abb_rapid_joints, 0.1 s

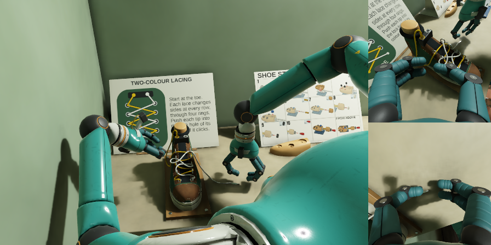R joints 105 56 -115 95 102 -53 -161, 488 -212 19, 1 0 -100, -82 -57 -1, 25, tips 0 -20 128, 12 21 129, -12 23 129. L joints 59 18 -4 75 68 -85 30, 603 22 156, 19 -80 -58, -98 -11 -17, 13, tips 0 16 130, 12 -14 130, -12 -14 130. Torso joints 472. Base. Camera -125 320 613, 79 -42 -44, -49 -87 -5
T_ROB_R: MoveAbsJ [105.3,55.7,-115.2,95.5,101.8,-53.3,-160.5], vmax, fine, tool0;
T_ROB_R: g_MoveTo 25.3;
T_ROB_R: Set_thumb [0.0,-20.5,127.5];
T_ROB_R: Set_index [11.5,20.8,129.3];
T_ROB_R: Set_middle [-11.5,23.1,129.1];
T_ROB_L: MoveAbsJ [59.4,17.9,-4.5,74.6,68.1,-84.7,29.6], vmax, fine, tool0;
T_ROB_L: g_MoveTo 12.8;
T_ROB_L: Set_thumb [0.0,15.7,129.5];
T_ROB_L: Set_index [11.5,-14.4,130.2];
T_ROB_L: Set_middle [-11.5,-14.0,130.3];
Set_torso [472.0];
Set_base [0.0,0.0,0.0];

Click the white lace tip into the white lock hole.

T_ROB_R: MoveAbsJ [108.6,55.2,-116.4,96.1,104.0,-53.9,-145.8], vmax, fine, tool0;
T_ROB_R: g_MoveTo 31.1;
T_ROB_R: Set_thumb [0.0,-25.4,129.0];
T_ROB_R: Set_index [11.5,23.7,130.7];
T_ROB_R: Set_middle [-11.5,23.7,130.4];
T_ROB_L: MoveAbsJ [59.6,18.0,-4.4,74.9,68.1,-84.8,29.8], vmax, fine, tool0;
T_ROB_L: g_MoveTo 13.3;
T_ROB_L: Set_thumb [0.0,15.6,129.4];
T_ROB_L: Set_index [11.5,-15.1,130.3];
T_ROB_L: Set_middle [-11.5,-14.3,130.1];
Set_torso [470.9];
Set_base [0.1,-0.1,0.0];
